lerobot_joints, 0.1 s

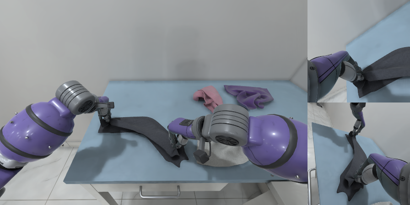R joints 75 50 -59 132 46 -71 32, 426 -79 867, 0 0 -100, 77 64 0, 0, tips 14 42 125, 22 49 125, 4 51 126, -13 47 121. L joints 65 39 -36 112 28 -89 45, 552 195 868, 0 0 -100, -100 -9 0, 0, tips 17 -39 126, 22 -53 126, 8 -47 126, -12 -47 122. Torso joints 391. Base. Head 0 41. Camera 183 0 1278, 75 0 -66, 0 -100 0
{"right_j1.pos": 74.6, "right_j2.pos": 50.4, "right_j3.pos": -59.3, "right_j4.pos": 131.9, "right_j5.pos": 46.4, "right_j6.pos": -71.0, "right_j7.pos": 32.1, "right_grip.pos": 0, "right_thumb_x.pos": 13.9, "right_thumb_y.pos": 42.4, "right_thumb_z.pos": 124.6, "right_index_x.pos": 21.9, "right_index_y.pos": 49.5, "right_index_z.pos": 125.3, "right_middle_x.pos": 4.3, "right_middle_y.pos": 50.6, "right_middle_z.pos": 125.7, "right_ring_x.pos": -12.5, "right_ring_y.pos": 46.7, "right_ring_z.pos": 121.2, "left_j1.pos": 65.3, "left_j2.pos": 39.4, "left_j3.pos": -35.6, "left_j4.pos": 112.1, "left_j5.pos": 28.3, "left_j6.pos": -88.5, "left_j7.pos": 45.3, "left_grip.pos": 0, "left_thumb_x.pos": 17.0, "left_thumb_y.pos": -38.6, "left_thumb_z.pos": 125.8, "left_index_x.pos": 22.1, "left_index_y.pos": -53.1, "left_index_z.pos": 126.5, "left_middle_x.pos": 7.5, "left_middle_y.pos": -47.2, "left_middle_z.pos": 125.8, "left_ring_x.pos": -12.5, "left_ring_y.pos": -47.2, "left_ring_z.pos": 121.9, "t1.pos": 390.7, "forward.pos": 0.0, "left.pos": 0.0, "turn_left.pos": 0.0, "pan.pos": -0.1, "tilt.pos": 41.3}

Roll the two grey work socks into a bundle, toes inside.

{"right_j1.pos": 74.2, "right_j2.pos": 50.5, "right_j3.pos": -59.5, "right_j4.pos": 131.9, "right_j5.pos": 45.9, "right_j6.pos": -70.7, "right_j7.pos": 32.2, "right_grip.pos": 0, "right_thumb_x.pos": 19.5, "right_thumb_y.pos": 75.7, "right_thumb_z.pos": 106.8, "right_index_x.pos": 18.8, "right_index_y.pos": 31.7, "right_index_z.pos": 116.5, "right_middle_x.pos": 4.9, "right_middle_y.pos": 39.6, "right_middle_z.pos": 119.8, "right_ring_x.pos": -12.5, "right_ring_y.pos": 46.5, "right_ring_z.pos": 121.1, "left_j1.pos": 64.9, "left_j2.pos": 39.5, "left_j3.pos": -35.6, "left_j4.pos": 112.2, "left_j5.pos": 28.0, "left_j6.pos": -88.2, "left_j7.pos": 45.4, "left_grip.pos": 0, "left_thumb_x.pos": 19.8, "left_thumb_y.pos": -75.5, "left_thumb_z.pos": 106.6, "left_index_x.pos": 18.9, "left_index_y.pos": -31.0, "left_index_z.pos": 116.2, "left_middle_x.pos": 4.7, "left_middle_y.pos": -37.2, "left_middle_z.pos": 120.2, "left_ring_x.pos": -12.5, "left_ring_y.pos": -47.1, "left_ring_z.pos": 121.9, "t1.pos": 390.7, "forward.pos": 0.0, "left.pos": 0.0, "turn_left.pos": 0.0, "pan.pos": -0.1, "tilt.pos": 41.3}
